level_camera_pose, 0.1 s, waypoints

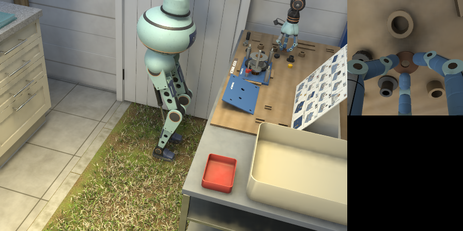R 665 865 1850, 0 100 0, 96 0 27, 26, tips 0 -19 146, 20 10 146, -19 10 146. Base. Camera 1755, 5 59 80, 100 -8 0
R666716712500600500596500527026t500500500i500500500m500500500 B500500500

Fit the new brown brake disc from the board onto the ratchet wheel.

R664706710500600500592500538011t500510495i484492492m515492493
